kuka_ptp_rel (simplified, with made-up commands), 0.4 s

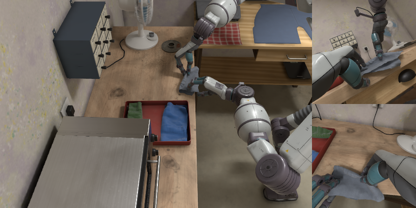R joints 94 58 -82 116 55 -61 85, 682 -164 854, -15 39 -91, 95 -21 -24, 0, tips 20 47 154, 27 65 155, 6 61 154. L joints 72 38 -92 122 -44 -69 99, 626 -54 830, 70 -28 -66, -65 12 -75, 46, tips 22 -25 153, 30 -91 155, 6 -91 154. Torso joints 436. Base. Camera 700 985 1855, 9 -67 -74, -100 -9 -4

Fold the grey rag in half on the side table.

L: PTP_REL {A1 -0.04, A2 0.12, A3 0.03, A4 0.29, A5 0.01, A6 -0.11, A7 -0.14}
L: GRIP(23.5)
L: SET_thumb({thumb_x 0.2, thumb_y -12.8, thumb_z 0.0})
L: SET_index({index_x 0.2, index_y 12.4, index_z -0.1})
L: SET_middle({middle_x 0.1, middle_y 11.9, middle_z 0.2})
